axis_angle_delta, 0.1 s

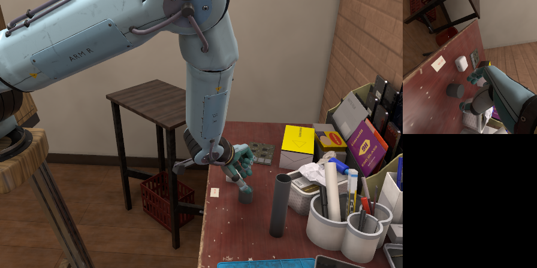R 709 183 62, 57 0 -82, 0 100 0, 58, tips 15 11 124, 24 84 126, 7 83 125, -10 40 66, -22 39 59. Camera 654 -585 624, -7 87 -48, 100 8 0

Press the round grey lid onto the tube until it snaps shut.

position: -0.1 0.0 -0.5; gripper: 5.4; thumb: 0.0 0.3 0.0; index: 0.0 -0.1 0.0; middle: 0.0 -0.2 0.0; ring: 0.0 -0.1 -0.1; little: 0.0 0.0 0.0
